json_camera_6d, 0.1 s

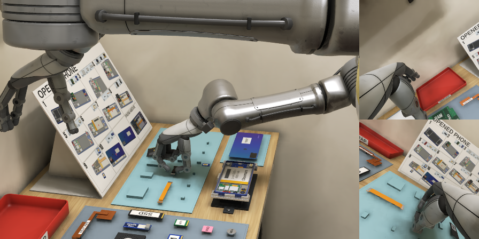R -17 131 1512, -3 93 35, -95 -14 28, 4, tips 17 36 122, 19 65 124, 7 47 81, -11 44 72. L -248 6 1078, 2 92 39, 97 7 -22, 104, tips 9 10 133, 25 -112 135, 6 -113 135, -11 -113 131. Base. Camera 736, -2 -92 -39
{"right": {"position": [-0.017, 0.131, 1.512], "rotation": [-0.315, 0.325, -0.892, -0.949, -0.142, 0.283], "gripper": 0.004, "thumb": [0.017, 0.036, 0.122], "index": [0.019, 0.065, 0.124], "middle": [0.007, 0.047, 0.081], "ring": [-0.011, 0.044, 0.072]}, "left": {"position": [-0.248, 0.006, 1.078], "rotation": [0.230, -0.387, 0.893, 0.973, 0.069, -0.220], "gripper": 0.104, "thumb": [0.009, 0.010, 0.133], "index": [0.025, -0.112, 0.135], "middle": [0.006, -0.113, 0.135], "ring": [-0.011, -0.113, 0.131]}, "base": [0.000, 0.000, 0.000]}

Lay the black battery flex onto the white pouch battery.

{"right": {"position": [-0.017, 0.136, 1.514], "rotation": [-0.315, 0.326, -0.891, -0.948, -0.142, 0.283], "gripper": 0.004, "thumb": [0.017, 0.036, 0.122], "index": [0.019, 0.065, 0.124], "middle": [0.007, 0.047, 0.081], "ring": [-0.011, 0.044, 0.071]}, "left": {"position": [-0.248, 0.006, 1.078], "rotation": [0.230, -0.387, 0.893, 0.973, 0.068, -0.220], "gripper": 0.104, "thumb": [0.009, 0.010, 0.133], "index": [0.025, -0.112, 0.135], "middle": [0.006, -0.113, 0.135], "ring": [-0.011, -0.113, 0.131]}, "base": [0.000, 0.000, 0.000]}
